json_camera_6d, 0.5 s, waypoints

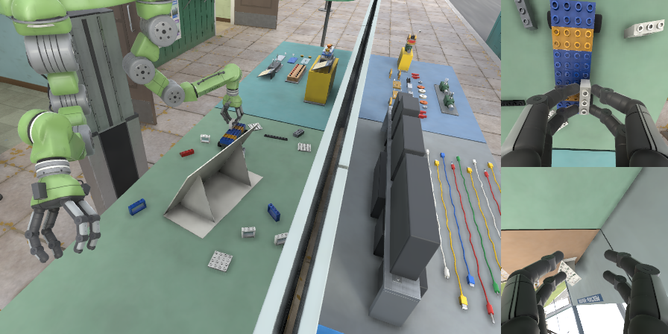R -365 163 618, 25 96 -13, 95 -27 -14, 60, tips 18 -38 146, 18 38 147, -18 38 147, -18 -38 147. L -95 -238 1597, -5 79 61, -95 -23 22, 14, tips 18 16 145, 18 -14 145, -18 -15 145, -18 15 145. Base. Camera 880, 5 -79 -61
{"right": {"position": [-0.365, 0.163, 0.618], "rotation": [0.170, 0.085, 0.982, 0.952, -0.271, -0.141], "gripper": 0.060, "thumb": [0.018, -0.038, 0.146], "index": [0.018, 0.038, 0.147], "middle": [-0.018, 0.038, 0.147], "ring": [-0.018, -0.038, 0.147]}, "left": {"position": [-0.095, -0.238, 1.597], "rotation": [-0.313, 0.569, -0.760, -0.949, -0.228, 0.220], "gripper": 0.014, "thumb": [0.018, 0.016, 0.145], "index": [0.018, -0.014, 0.145], "middle": [-0.018, -0.015, 0.145], "ring": [-0.018, 0.015, 0.145]}, "base": [0.000, 0.000, 0.000]}

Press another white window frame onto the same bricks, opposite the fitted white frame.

{"right": {"position": [-0.365, 0.163, 0.619], "rotation": [0.170, 0.086, 0.982, 0.952, -0.272, -0.141], "gripper": 0.060, "thumb": [0.018, -0.038, 0.147], "index": [0.018, 0.038, 0.147], "middle": [-0.018, 0.038, 0.147], "ring": [-0.018, -0.038, 0.147]}, "left": {"position": [-0.092, -0.257, 1.582], "rotation": [-0.316, 0.568, -0.760, -0.948, -0.227, 0.225], "gripper": 0.015, "thumb": [0.018, 0.016, 0.144], "index": [0.018, -0.014, 0.144], "middle": [-0.018, -0.016, 0.144], "ring": [-0.018, 0.015, 0.144]}, "base": [0.000, 0.000, 0.000]}
